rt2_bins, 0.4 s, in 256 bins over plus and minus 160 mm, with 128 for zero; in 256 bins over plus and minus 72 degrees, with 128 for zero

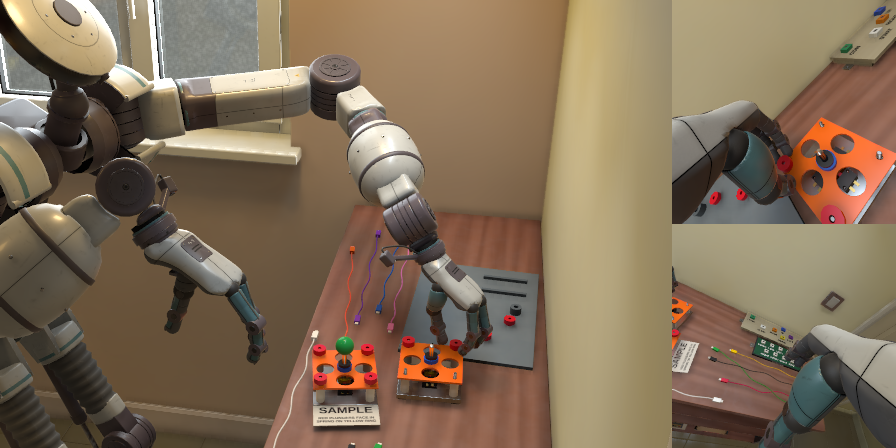R 617 -331 319, 0 0 -100, 100 0 0, 119, tips 21 -14 152, 30 130 154, 6 130 155. L 850 160 71, 0 -1 -100, -99 10 0, 27, tips 20 -34 153, 34 -82 154, 9 -82 154. Base. Camera 1216 -1279 1059, -35 82 -45, 92 40 1

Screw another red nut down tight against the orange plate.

0 128 128 128 128 128 128 0 128 128 128 128 128 128 128 128 128 130 126 128 129 128 203 196 128 128 129 128 128 128 128 128 128 128 128 128
